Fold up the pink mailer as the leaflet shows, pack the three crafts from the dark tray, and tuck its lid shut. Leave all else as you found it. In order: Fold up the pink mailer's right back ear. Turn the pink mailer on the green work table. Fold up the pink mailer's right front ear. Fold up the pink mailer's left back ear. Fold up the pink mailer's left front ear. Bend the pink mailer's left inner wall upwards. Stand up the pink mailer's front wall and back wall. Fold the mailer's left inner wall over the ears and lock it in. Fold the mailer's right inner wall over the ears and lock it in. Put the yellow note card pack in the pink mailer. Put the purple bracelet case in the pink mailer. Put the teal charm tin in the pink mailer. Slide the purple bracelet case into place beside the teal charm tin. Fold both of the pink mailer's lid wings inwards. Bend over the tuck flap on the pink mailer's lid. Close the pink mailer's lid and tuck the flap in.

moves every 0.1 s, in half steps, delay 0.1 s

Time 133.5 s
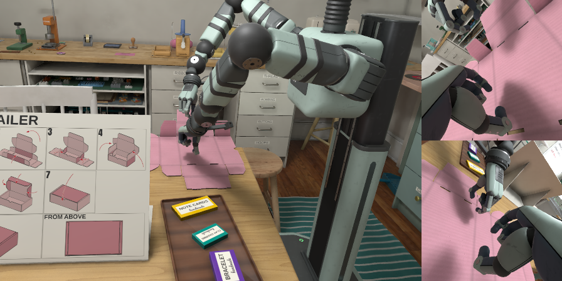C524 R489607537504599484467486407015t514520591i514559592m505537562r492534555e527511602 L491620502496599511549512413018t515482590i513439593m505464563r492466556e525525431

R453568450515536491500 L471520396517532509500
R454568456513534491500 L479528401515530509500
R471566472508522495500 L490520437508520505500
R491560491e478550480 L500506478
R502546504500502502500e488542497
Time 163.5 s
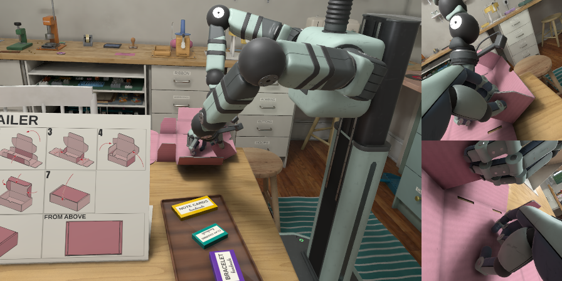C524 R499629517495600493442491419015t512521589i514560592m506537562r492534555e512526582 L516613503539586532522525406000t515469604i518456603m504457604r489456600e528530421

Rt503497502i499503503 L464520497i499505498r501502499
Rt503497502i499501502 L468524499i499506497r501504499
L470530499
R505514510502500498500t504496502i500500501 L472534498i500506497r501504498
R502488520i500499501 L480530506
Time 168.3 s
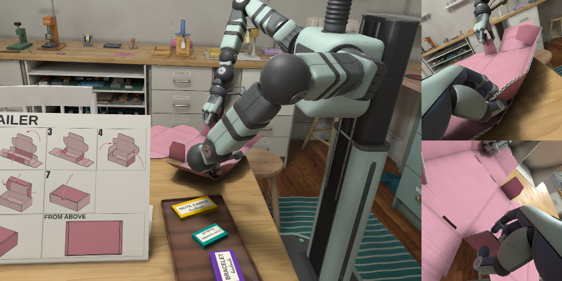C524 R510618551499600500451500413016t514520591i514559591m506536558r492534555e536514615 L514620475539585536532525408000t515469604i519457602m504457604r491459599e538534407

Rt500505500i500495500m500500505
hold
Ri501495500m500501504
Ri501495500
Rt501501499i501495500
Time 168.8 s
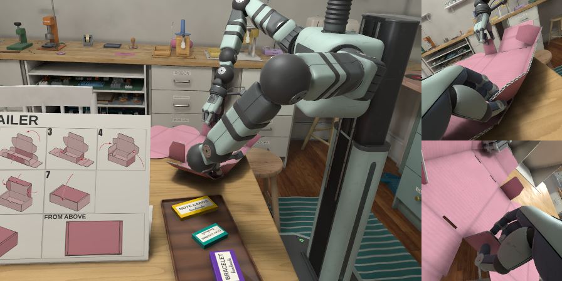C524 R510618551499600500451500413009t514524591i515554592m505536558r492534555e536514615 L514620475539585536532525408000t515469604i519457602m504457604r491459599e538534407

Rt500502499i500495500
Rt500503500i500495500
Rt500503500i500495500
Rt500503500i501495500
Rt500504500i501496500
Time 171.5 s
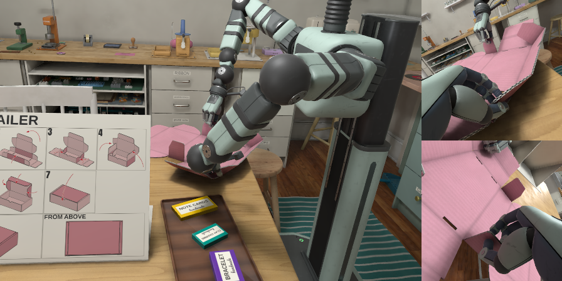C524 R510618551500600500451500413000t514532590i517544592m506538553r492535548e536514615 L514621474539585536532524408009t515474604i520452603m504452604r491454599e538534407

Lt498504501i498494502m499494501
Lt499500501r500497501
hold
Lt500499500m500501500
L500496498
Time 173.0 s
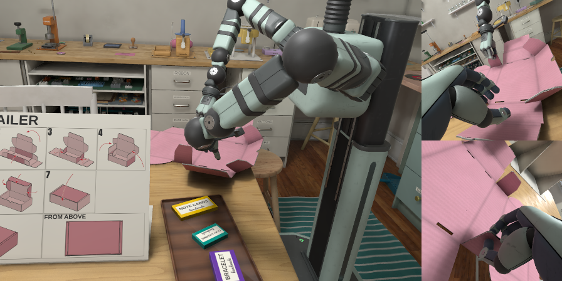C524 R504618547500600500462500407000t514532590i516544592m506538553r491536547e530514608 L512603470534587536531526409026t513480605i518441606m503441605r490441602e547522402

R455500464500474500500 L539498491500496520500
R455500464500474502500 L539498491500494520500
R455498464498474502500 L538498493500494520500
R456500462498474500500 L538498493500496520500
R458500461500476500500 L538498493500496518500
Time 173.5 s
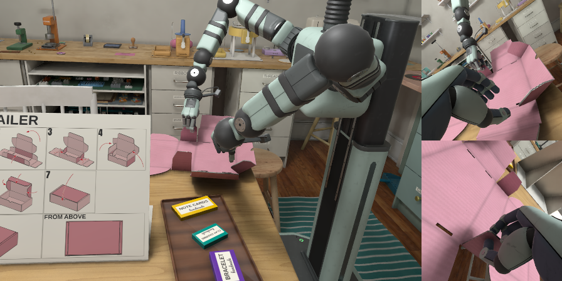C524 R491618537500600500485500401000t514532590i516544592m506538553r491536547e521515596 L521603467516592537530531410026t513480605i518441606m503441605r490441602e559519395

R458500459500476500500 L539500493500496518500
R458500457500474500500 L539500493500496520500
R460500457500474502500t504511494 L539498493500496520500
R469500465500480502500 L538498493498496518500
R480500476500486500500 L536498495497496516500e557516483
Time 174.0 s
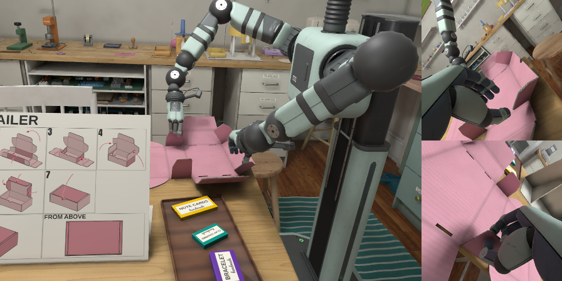C524 R480618525500600500509500400000t514532590i516544592m506538553r491536547e513519582 L530603465498593537528536411026t513480605i518441606m503441605r490441602e574521389

R489500489 L524498498499498512500
hold
R500500502
hold
R502500502
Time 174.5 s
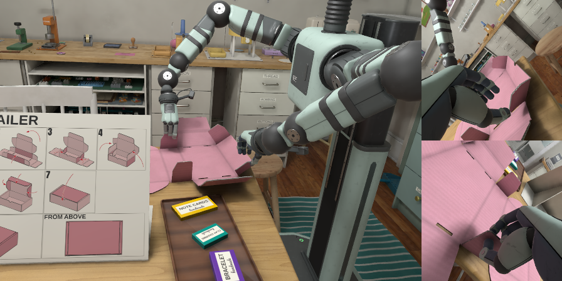C524 R477618522500600500515500401000t514532590i516544592m506538553r491536547e512522578 L535603465489593536526538411026t513480605i518441606m503441605r490441602e582523386

R502500500
R504500496500504500500
R505500490500508500500
R505500486500512500500
R505500488498510500500
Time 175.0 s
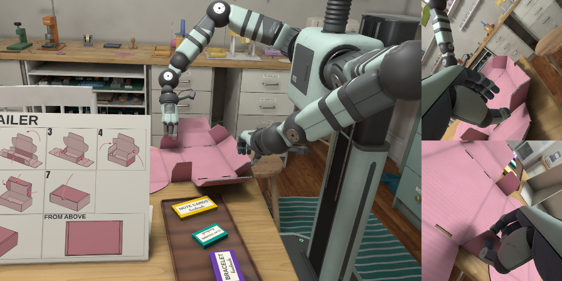C524 R477618521500600501512501401000t514532590i516544592m506538553r491536547e512521577 L535603465489593536526538411026t513480605i518441606m503441605r490441602e582523386

R505500492498508502500
hold
R502500500
hold
hold
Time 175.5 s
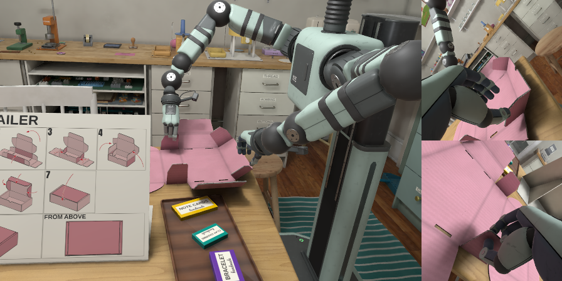C524 R478618518500600500506500400000t514532590i516544592m506538553r491536547e512521577 L535603464489593536526538411026t513480605i518441606m503441605r490441602e582523386

Rt503509496i501491495 L500506500504500500500
R502496502t501503499i500497499 L496512498506500501500
R502474500t500499500i500501500 L494514499508500503500
R508454495500502500500 L494514499506498503500
R536464473500518500500t500499500i500501500e513470509 L498514498508498501500
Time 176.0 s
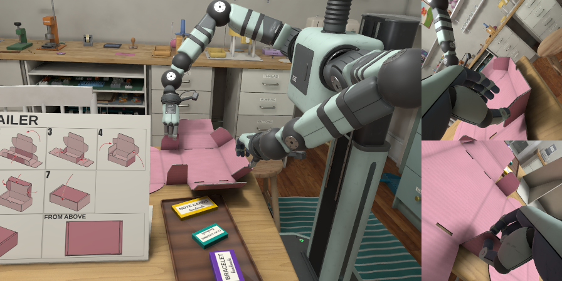C524 R478617518500600500506500400000t514532590i516544592m506538553r491536547e512519578 L534605464489591540526541413026t513480605i518441606m503441605r490441602e582526385

R570492448500534500500t500499500i500501500 L498514498508500501500
R587518438500540500500t500497500i500503500 L496514498506500503500
R587534438500542500500t500493500i499508500m500499503r500499502 L494514497506498503500
R585544442500542500500t500490501i498511499m500499506r500498505 L494514497508498503500
R580550449500540500500t500490501i498511499m500499506r501498505 L496514496508500501500
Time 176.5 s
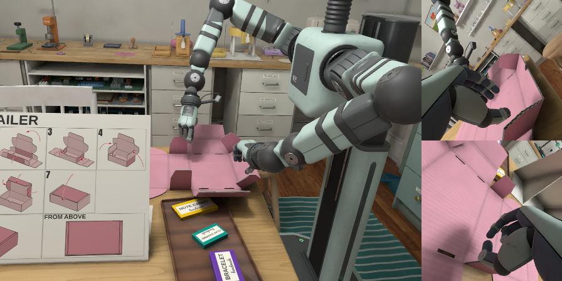C524 R494616506500600500479500402003t514528590i516548592m506538554r491536547e513515575 L532609464486588545526547416026t513480605i518441606m503441605r490441602e581532385

R550556470500524500500t500494501m500500505r501499505 L496514498506500501500
R519556490t500498500m500500503r500500504 L496514502506500503500
R502546504m500500502 L496510520506500503500
R500530504t500501499 L495504539504500502500
R500518504500500502500m500500501r500500501 L488492545
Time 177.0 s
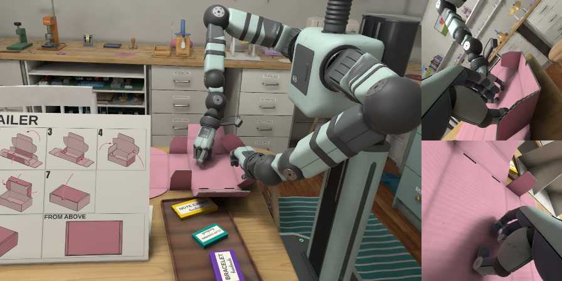C524 R505629499501600500461500408016t514519590i514559591m506537561r491534555e509525566 L530613464484584551525554419026t513480605i518441606m503441605r490441602e577536385

R500518504 L480484546498500498500
R500516504502500500500t501503501i500498501r500500499 L476482546492500497500
R501516506t501505500i501495500m500500497r500500498 L482490548488498497500
Rt501508499i501493499r500500497 L497500553488500497500
L509510557486500495500
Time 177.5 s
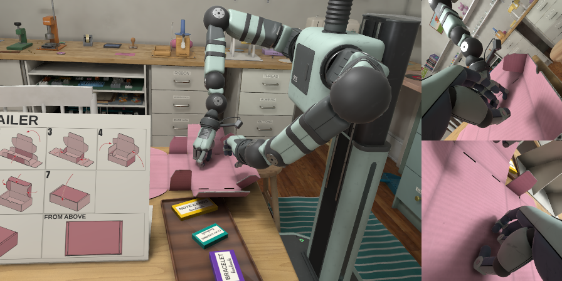C524 R505630498500600500461500408014t514521589i515558589m506537561r491534554e509525565 L526610476486587547526550417026t513480605i518441606m503441605r490441602e563534389

Rt501504501i500497501m500500497r500500498 L519524557481500494500
Rt500500502i499500502r500500498 L527540552475500492500
Rt500498502i499501502m500500497r500500498 L525554538469500493500
Rt500497502i499502502r500500498 L520558526467500491500
Rt500496503i499503503r500501499 L511538513477500494500
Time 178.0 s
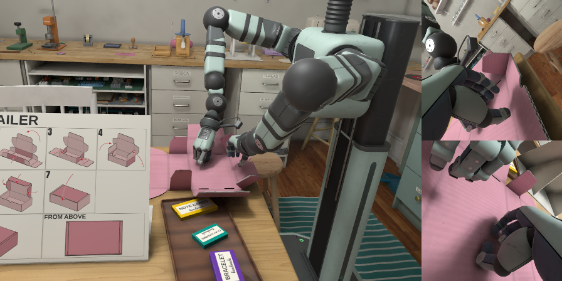C524 R505630498500600499461499408007t514526588i515554588m506537557r491534551e509526565 L530619489491595530528531409026t513480605i518441606m503441605r490441602e545534401

Rm500500501r500501500 Le489508513
Rt500495503m500500502r500501502 L502504500t501500500
Ri499504503m500500503r500500502
Rr500499502
Rm500500502r500499502 Lt502501500
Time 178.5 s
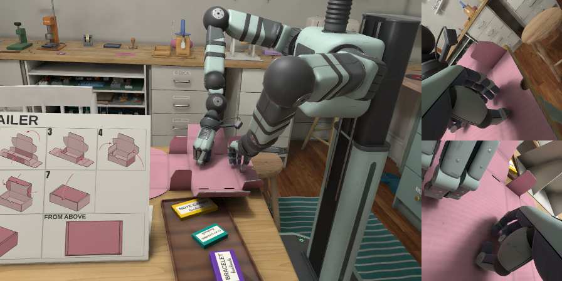C524 R505630498500600499461499408007t514526588i515554588m506537558r491535552e509526565 L532624490494598520529521406026t511480604i518441606m503441605r490441602e540534406

Rm500500502
L500498498504500500500
Rt500495503r500500501 L497470488516500505500
L492442475527500508500t503500500
Rm500500501 L490438457521506506500t501500500
L493454444508510503500t499500500
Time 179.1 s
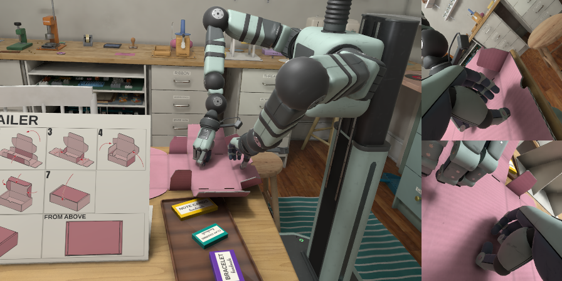C524 R505630498500600499461499408007t514526588i515554589m506537560r491534554e509526565 L531618488491595529528531409026t513480604i518441606m503441605r490441602e547533399

L503482447494512501500
Rr500500501 L515506461486510499500
L512512479488506499500
hold
hold
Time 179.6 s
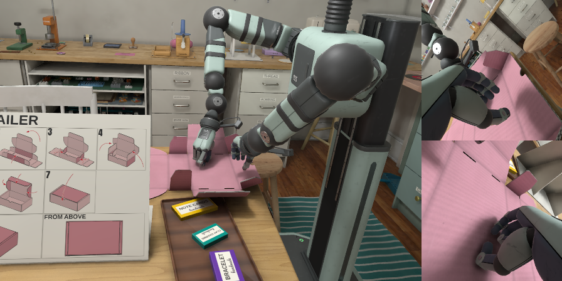C524 R505630498500600499461499408007t514526588i515554589m506536561r491534555e509526565 L532614476493596527520528406026t513480604i518441606m503441605r490441602e558526393

hold
hold
hold
L500500504
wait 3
L503468470508500501500
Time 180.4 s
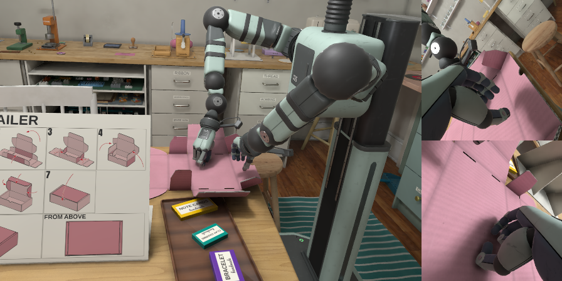C524 R505630498500600499461499408007t514526588i515554589m506536561r491534555e509526565 L532614476493596527520528406026t513480604i518441606m503441605r490441602e557526394

L507442437518500502500
L511450421522500504500
L513476417522500504500e610516470
L509512421522502502500e561518485
L508544431522502502500
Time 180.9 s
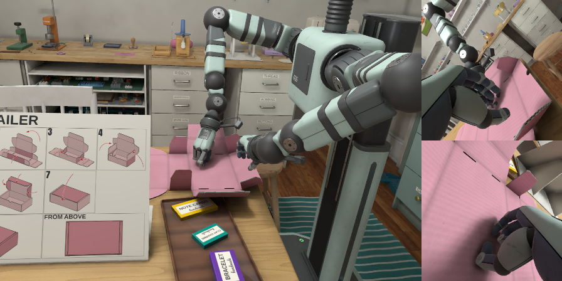C524 R505630498499600499461499408007t514526588i515554589m506536561r491534555e509526565 L534605460490590543519544412026t513480604i518441606m503441605r490441602e582527385

L507554467518502502500
L505536512512500503500
L499508538
L492486547498500498500
L486480547492500499500
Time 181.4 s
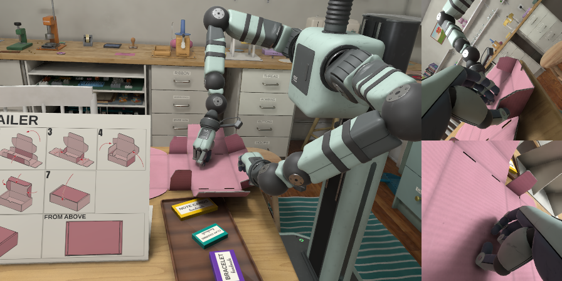C524 R505630498500600499461499408008t514526588i515554589m506536561r491534555e509526566 L535613458489584553517554418026t513480604i518441606m503441605r490441602e585538383

L488484549490500497500
L497494553488500497500
L503508556486500497500
L511524555482500498500
L515538553478500496500
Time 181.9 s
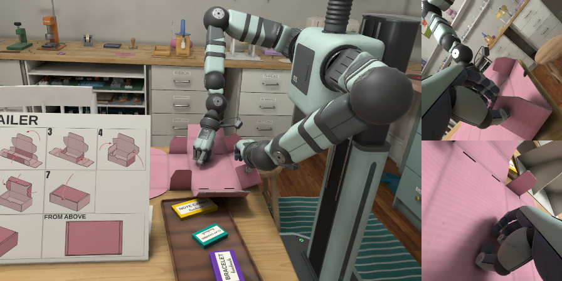C524 R505630498500600499461499408008t514526588i515554589m506536561r491534555e509526565 L533612471491590543518544412026t512481604i518441606m503441605r490441602e572533386

L516550541471500494500
L512556525465500493500
L507542513474500496500
L503520506t501500501
L502508500
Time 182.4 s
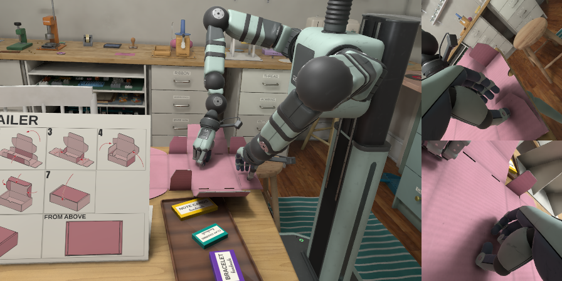C524 R505630498500600499461499408008t514525588i515554589m506536561r491534555e509526565 L536623478496598521520521404027t513481604i518441606m503441605r490441602e552532396

L500508498500498500500
hold
L500508500
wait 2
L497486492512500501500
L492456481526500504500e573504457
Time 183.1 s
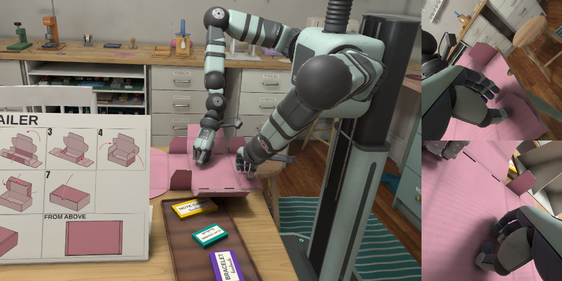C524 R505630498500600499461499408008t514525588i515554589m506536561r491534555e509526565 L536623478495598520520521404026t513480605i518441606m503441605r490441602e552532396

L487440461527504506500t500501500
L487446445512510503500
L497474448496512504500
L510502459487510507500
L516512475487508507500
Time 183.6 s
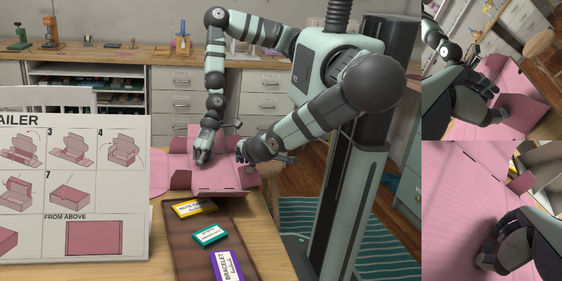C524 R505630498500600499461499408008t514525588i515554589m506536561r491534555e509526565 L534612468494594532514533407026t513480605i518441606m503441605r490441602e570528388

L509506489
hold
hold
L500500502
Lt500498500i500502500
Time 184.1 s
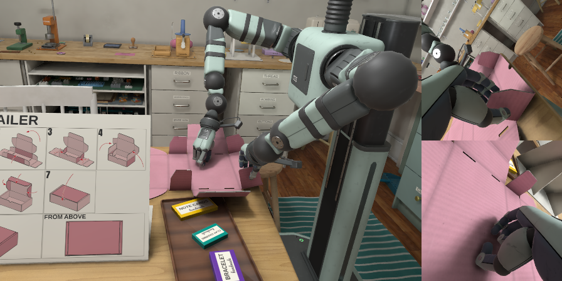C524 R505630498500600499461499408008t514525588i515554589m506536561r491534555e509526565 L536614464492596527510528404026t513480605i518441606m503441605r490441602e572527387

L502500502500500504500t500494500i500505500m500504500r499504500
L506502501499498508500t500494500i500506500m500505500
L508502501499498508500t499494500i500506500m500505500r500505500
Lt499494500i500506500m500505500r500505500
Lt500494500i500507500m500505500r500505500
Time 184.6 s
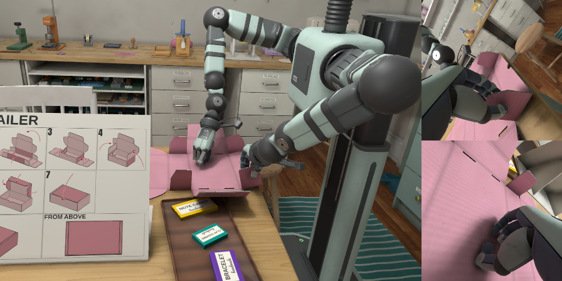C524 R505630498500600499461499408008t514525588i515554589m506536561r491534555e509526565 L537614464487596527510528404014t513474605i518448606m503446605r489445602e575528386

Lt500494500i500507500m500505500r500505500
Lt500494499i500507499m500505500r500505500
Lt500494499m500505500r500505500
Lt500499499i500502499m500505500r500505500
L494498501499500492500t500497499i499503499m500501500r500506500
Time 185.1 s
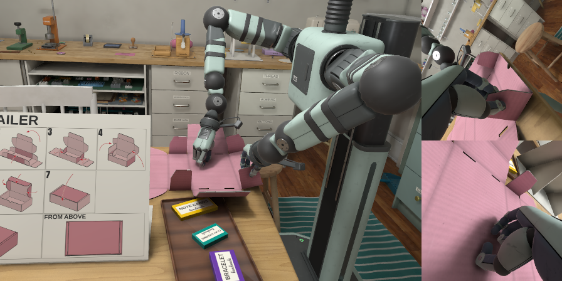C524 R505630498500600499461499408008t514525588i515554589m506536561r491534555e509526565 L537614464487596527510528404001t513468605i518455606m503454606r489453602e575529386

L484496499502500474500t501491497i499505498m500501499r500507500
L476494500505500461500t502485494i499508497m500501498r500502499
L474496500504500459500t502482493i499509497m500503498r501503499
L474498500505500461500r501504498
L476498500505500463500t501485495r501504498
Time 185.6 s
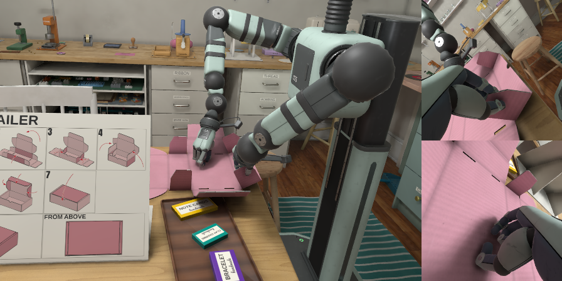C524 R505630498500600499461499408008t514525588i515554589m506536561r491534555e509526565 L533613464513595529517527405000t513467604i517456606m503455605r489455603e564525391

L476502500505500463500r501504498
L476504500505500463500m500502499
L474506498503500470500
L470510499503500484500
L468514499
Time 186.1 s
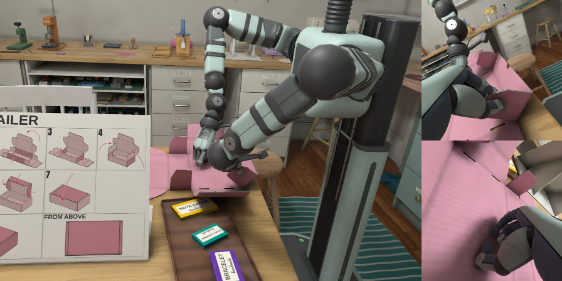C524 R505630498500600499461499408008t514525588i515554589m506536561r491534555e509526565 L528613463541585533524524406000t513467605i517457606m503455605r489456603e552527397

L468518499
L470522499498498502500
L472528498t497485494
L476530502
L485526509t495485493
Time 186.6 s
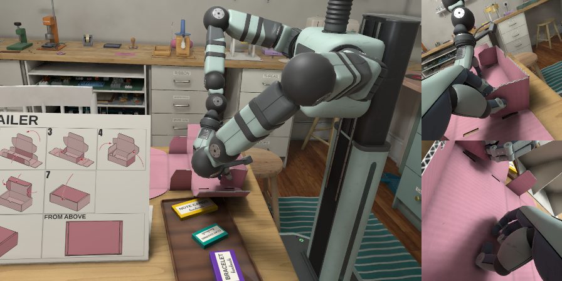C524 R505630498500600499461499408008t514525588i515554589m506536561r491534555e509526565 L520618462542584533524524406000t516467605i517456606m503455605r489456603e546532400

L495518514
hold
hold
hold
R503486506
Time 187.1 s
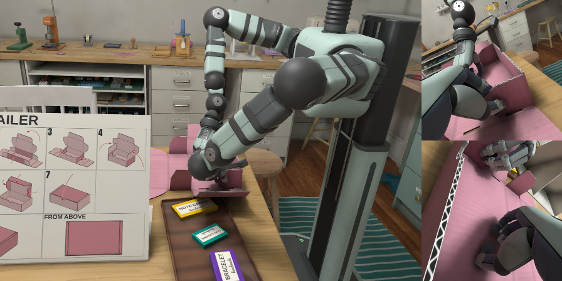C524 R505630498500600499461499408008t514525588i515554589m506536561r491534555e509526565 L518620464542585533524524406000t513468604i517457606m503454605r489457602e544534402

R498456504e509464513
R481428494t500497501i499502501m500500501r500500501 Lt497486495
R467422489i500501500
R475448490
hold
